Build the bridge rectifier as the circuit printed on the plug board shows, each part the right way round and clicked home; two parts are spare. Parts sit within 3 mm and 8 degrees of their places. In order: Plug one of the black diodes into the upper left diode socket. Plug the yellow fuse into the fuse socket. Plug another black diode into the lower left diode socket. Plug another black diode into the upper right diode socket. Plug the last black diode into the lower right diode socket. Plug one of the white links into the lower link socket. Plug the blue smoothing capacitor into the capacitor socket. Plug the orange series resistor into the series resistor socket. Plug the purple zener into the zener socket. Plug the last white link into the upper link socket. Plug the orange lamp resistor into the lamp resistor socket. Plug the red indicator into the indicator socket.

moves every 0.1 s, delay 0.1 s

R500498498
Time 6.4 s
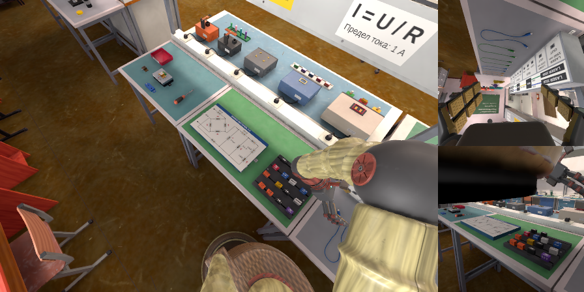C564 R630691279575553459545505589132e565560265

B500501500
B499505500
R499499499 B497510500
B496515500
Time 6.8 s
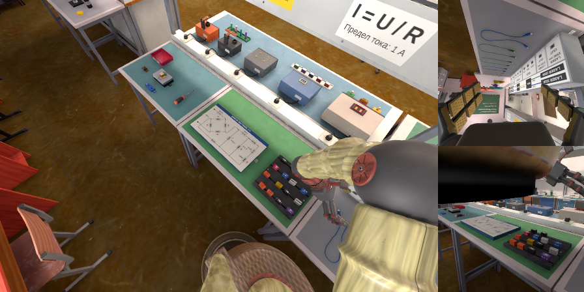C563 R630691279574553459545505589132e564560265

B495520500
B493525500
B492530500
B491534500
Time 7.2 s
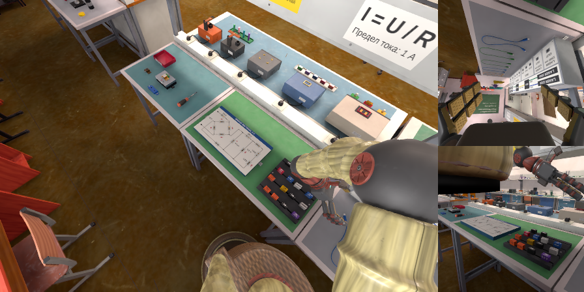C564 R629691280575553459545505589132e565560264

B490538500
B489541500
B489544500
B488547500
